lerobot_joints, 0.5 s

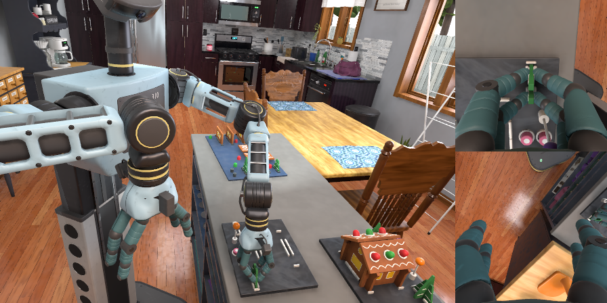R joints -14 102 30 134 -72 93 160, 331 -291 290, 0 0 -100, 36 93 0, 112, tips 19 -66 131, 19 66 131, -19 66 131, -19 -66 131. L joints 77 11 -105 80 -105 56 -74, 480 -56 39, 14 -23 -96, -85 -52 0, 0, tips 19 8 130, 19 -8 131, -19 -8 130, -19 8 130. Torso joints 780. Base. Camera 557 -601 653, -29 86 -43, 93 35 8
{"right_j1.pos": -14.4, "right_j2.pos": 101.5, "right_j3.pos": 29.7, "right_j4.pos": 134.5, "right_j5.pos": -71.6, "right_j6.pos": 92.7, "right_j7.pos": 160.1, "right_grip.pos": 100, "right_thumb_x.pos": 18.6, "right_thumb_y.pos": -65.9, "right_thumb_z.pos": 131.1, "right_index_x.pos": 18.6, "right_index_y.pos": 65.8, "right_index_z.pos": 131.2, "right_middle_x.pos": -18.6, "right_middle_y.pos": 65.8, "right_middle_z.pos": 131.2, "right_ring_x.pos": -18.6, "right_ring_y.pos": -65.8, "right_ring_z.pos": 131.2, "left_j1.pos": 76.7, "left_j2.pos": 10.6, "left_j3.pos": -105.2, "left_j4.pos": 79.6, "left_j5.pos": -105.0, "left_j6.pos": 55.6, "left_j7.pos": -73.8, "left_grip.pos": 0, "left_thumb_x.pos": 18.5, "left_thumb_y.pos": 8.3, "left_thumb_z.pos": 130.3, "left_index_x.pos": 18.6, "left_index_y.pos": -8.0, "left_index_z.pos": 130.6, "left_middle_x.pos": -18.6, "left_middle_y.pos": -8.1, "left_middle_z.pos": 130.4, "left_ring_x.pos": -18.6, "left_ring_y.pos": 8.4, "left_ring_z.pos": 130.3, "t1.pos": 779.8, "forward.pos": 0.0, "left.pos": 0.0, "turn_left.pos": 0.0}

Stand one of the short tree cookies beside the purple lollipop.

{"right_j1.pos": -14.3, "right_j2.pos": 101.4, "right_j3.pos": 29.7, "right_j4.pos": 134.6, "right_j5.pos": -71.5, "right_j6.pos": 92.8, "right_j7.pos": 160.2, "right_grip.pos": 100, "right_thumb_x.pos": 18.6, "right_thumb_y.pos": -65.8, "right_thumb_z.pos": 131.2, "right_index_x.pos": 18.6, "right_index_y.pos": 65.7, "right_index_z.pos": 131.2, "right_middle_x.pos": -18.6, "right_middle_y.pos": 65.7, "right_middle_z.pos": 131.2, "right_ring_x.pos": -18.6, "right_ring_y.pos": -65.7, "right_ring_z.pos": 131.2, "left_j1.pos": 76.7, "left_j2.pos": 10.6, "left_j3.pos": -105.3, "left_j4.pos": 79.7, "left_j5.pos": -105.1, "left_j6.pos": 55.7, "left_j7.pos": -73.7, "left_grip.pos": 14, "left_thumb_x.pos": 18.5, "left_thumb_y.pos": 16.7, "left_thumb_z.pos": 130.8, "left_index_x.pos": 18.6, "left_index_y.pos": -16.1, "left_index_z.pos": 131.1, "left_middle_x.pos": -18.6, "left_middle_y.pos": -15.1, "left_middle_z.pos": 130.9, "left_ring_x.pos": -18.6, "left_ring_y.pos": 16.7, "left_ring_z.pos": 130.8, "t1.pos": 779.6, "forward.pos": -0.1, "left.pos": 0.0, "turn_left.pos": 0.0}
